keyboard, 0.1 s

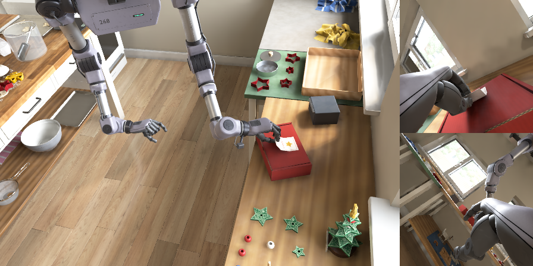R -313 1150 1162, 68 69 -26, 73 -67 14, 41, tips 15 8 124, 24 85 125, 5 44 74, -11 40 66, -27 38 60. L 203 1034 971, 56 83 5, -81 56 -17, 0, tips 16 -42 123, 21 -55 125, 5 -57 125, -11 -53 121, -30 -55 109. Base. Camera 1138, -7 70 71, 99 10 0

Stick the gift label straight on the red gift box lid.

L> f2 k1 q1 j3 z12 thumb 0 3 1 index 1 -2 1 middle 0 -1 1 ring 0 -2 0 little -1 -2 0
